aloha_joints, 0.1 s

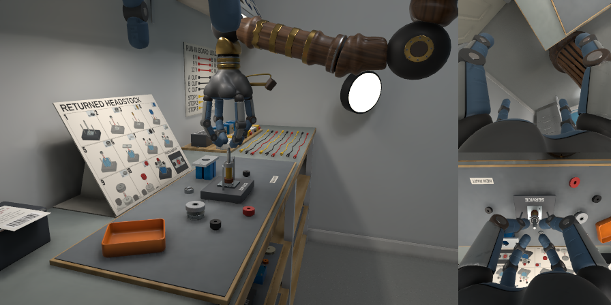R joints 13 3 4 103 0 -106 -52, 533 -386 163, -1 0 -100, 82 57 -1, 34, tips 0 -28 179, 26 0 178, 0 26 178, -27 0 178. L joints -66 62 96 120 -63 -99 37, 559 205 368, 0 0 -100, 0 -100 0, 195, tips 0 110 179, 110 0 179, 0 -110 179, -110 0 179. Torso joints 681. Base. Camera 412 435 322, 14 -96 -23, -99 -15 0
[-1.146, 1.085, 1.670, 2.091, -1.099, -1.727, 0.639, 1.00, 0.000, 0.110, 0.179, 0.110, 0.000, 0.179, 0.000, -0.110, 0.179, -0.110, 0.000, 0.179, 0.233, 0.051, 0.078, 1.798, -0.006, -1.852, -0.916, 0.18, 0.000, -0.028, 0.179, 0.026, 0.000, 0.178, 0.000, 0.026, 0.178, -0.027, 0.000, 0.178, 0.681, 0.000, 0.000, 0.000]

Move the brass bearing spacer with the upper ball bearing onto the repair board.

[-1.146, 1.085, 1.670, 2.091, -1.099, -1.727, 0.640, 1.00, 0.000, 0.110, 0.179, 0.110, 0.000, 0.179, 0.000, -0.110, 0.179, -0.110, 0.000, 0.179, 0.233, 0.049, 0.079, 1.787, -0.006, -1.838, -0.916, 0.19, 0.000, -0.028, 0.179, 0.028, 0.000, 0.179, 0.000, 0.028, 0.179, -0.029, 0.000, 0.179, 0.681, 0.000, 0.000, 0.000]
